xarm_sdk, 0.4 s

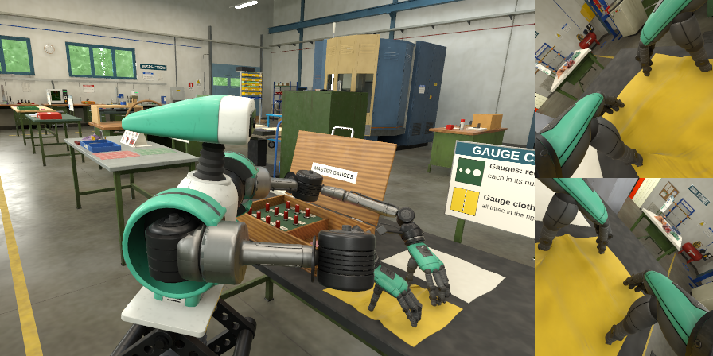R 524 59 19, 8 -2 -100, 92 -38 8, 95, tips 15 -8 124, 21 101 126, 4 101 125, -13 102 122, -28 101 104. L 634 167 19, 4 -8 -100, -39 92 -9, 95, tips 16 9 124, 21 -101 126, 4 -101 126, -13 -102 122, -28 -101 104. Base. Camera 257 -743 573, -9 96 -25, 99 10 3
right.set_servo_cartesian([524.5, 59.2, 18.9, 175.3, -0.7, 67.4])
right.set_gripper_position(839)
right.move_thumb(15.0, -8.4, 124.2)
right.move_index(21.0, 101.3, 125.5)
right.move_middle(4.3, 101.4, 125.5)
right.move_ring(-12.6, 101.9, 122.0)
right.move_little(-28.1, 100.9, 104.2)
left.set_servo_cartesian([633.7, 167.1, 18.6, -174.9, 0.1, -156.8])
left.set_gripper_position(841)
left.move_thumb(15.6, 8.7, 123.9)
left.move_index(21.0, -101.2, 125.6)
left.move_middle(3.9, -101.3, 125.6)
left.move_ring(-12.7, -101.7, 121.7)
left.move_little(-28.0, -100.7, 104.3)
base.move(0.0, 0.0, 0.0)

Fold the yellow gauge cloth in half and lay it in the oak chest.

right.set_servo_cartesian([528.4, 55.9, 18.2, 175.2, -0.7, 67.4])
right.set_gripper_position(822)
right.move_thumb(14.6, -6.8, 125.1)
right.move_index(21.0, 101.5, 125.5)
right.move_middle(4.4, 101.6, 125.5)
right.move_ring(-12.5, 102.1, 121.9)
right.move_little(-28.0, 100.7, 104.0)
left.set_servo_cartesian([635.7, 165.2, 17.3, -174.6, 0.1, -156.9])
left.set_gripper_position(708)
left.move_thumb(13.5, 3.4, 125.9)
left.move_index(20.9, -101.1, 125.6)
left.move_middle(3.9, -101.5, 125.6)
left.move_ring(-12.6, -102.1, 121.6)
left.move_little(-27.6, -100.1, 104.7)
base.move(0.1, -0.1, 0.0)
